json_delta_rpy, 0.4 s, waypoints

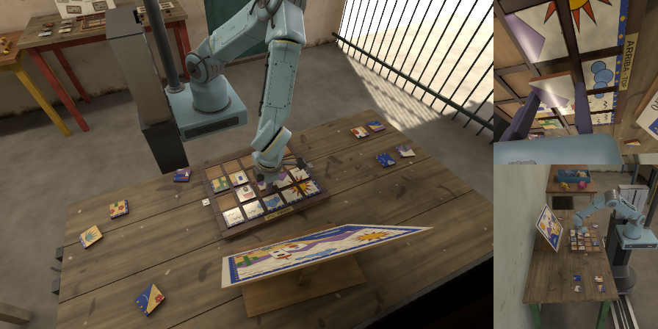R 88 -503 54, -1 0 -100, 1 -100 0, 51. Base. Camera -113 -899 656, 22 63 -75, 93 -37 -4

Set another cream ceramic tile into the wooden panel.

{"arm": {"position": {"x": 0.1, "y": -0.5, "z": -14.0}, "rotation": {"roll": -4.7, "pitch": 3.4, "yaw": -0.1}, "grip": 0.65}}
